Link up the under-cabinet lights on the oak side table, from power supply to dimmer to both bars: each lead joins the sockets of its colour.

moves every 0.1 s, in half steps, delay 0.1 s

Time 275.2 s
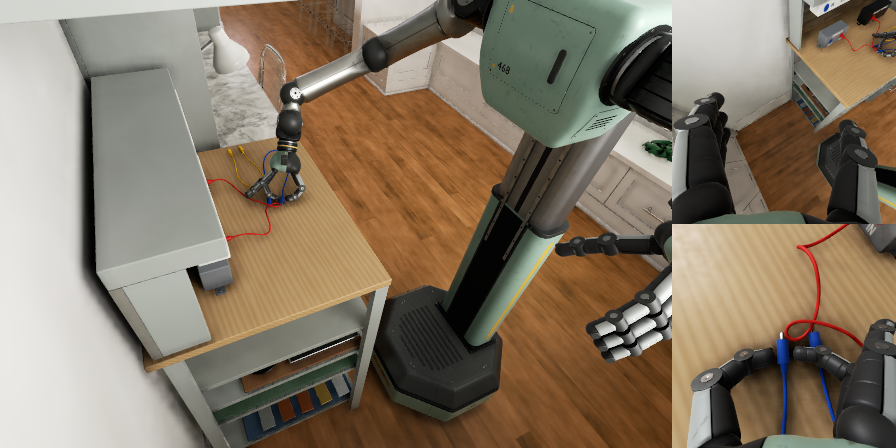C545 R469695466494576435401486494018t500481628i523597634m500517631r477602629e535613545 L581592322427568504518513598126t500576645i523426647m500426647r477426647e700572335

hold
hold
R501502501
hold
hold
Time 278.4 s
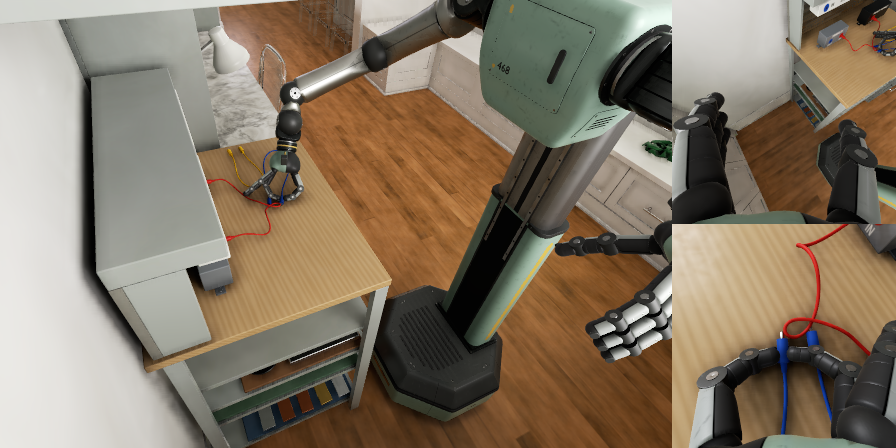C545 R468695467494576435401486493006t500486629i523604628m500511631r477603629e535613545 L581592322427568504518513598126t500576645i523426647m500426647r477426647e700572334

R503480528
R500452523500506500500
R503428509499512501500
R503416489499522501500
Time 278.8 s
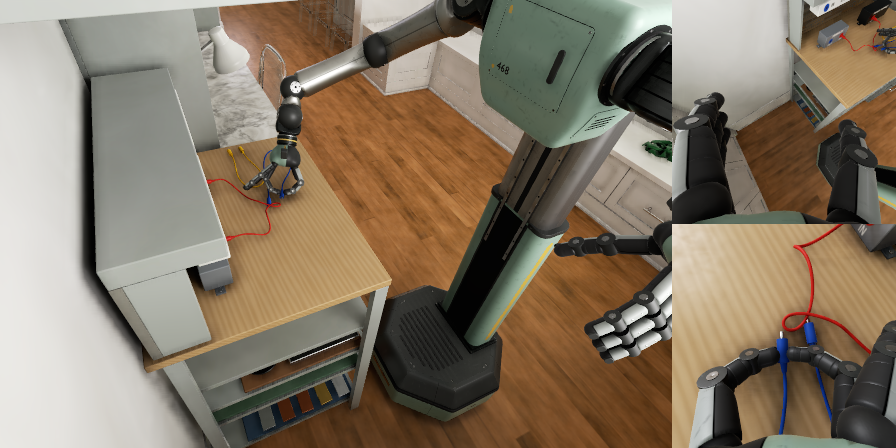C545 R468690470493576435401486495006t500486629i523604628m500511631r477603629e536611549 L581592322427568504518513598126t500576645i523426647m500426647r477426647e700572335

R500414469500528503500
R499424450501532504500
R498438438500536503500
R497454431500538503500
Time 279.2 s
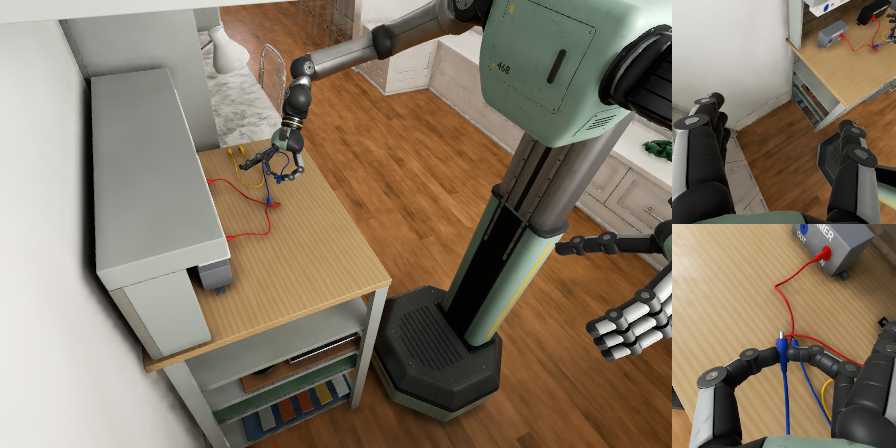C545 R468672464478576439402484514006t500486629i523604628m500511631r477603629e540608555 L582592322427568504518513598126t500576645i523426647m500426647r477426647e700572335

R498466426501538504500
R498478424500540506500
R499490422501540504500
R499502422501540504500
